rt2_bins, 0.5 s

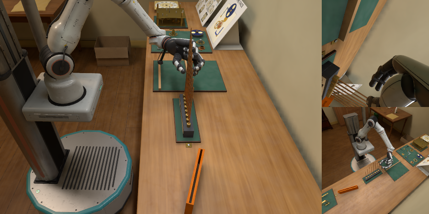R 612 15 164, 3 -100 -2, 100 3 0, 24, tips 21 43 176, 34 89 178, 9 90 178, -14 58 88, -31 57 79. Base. Camera 497 -870 743, 0 74 -67, 100 1 1

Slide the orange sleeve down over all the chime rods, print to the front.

0 166 126 153 176 128 81 164 128 123 128 128 134 128 128 134 128 128 128 131 128 128 131 128 128 128
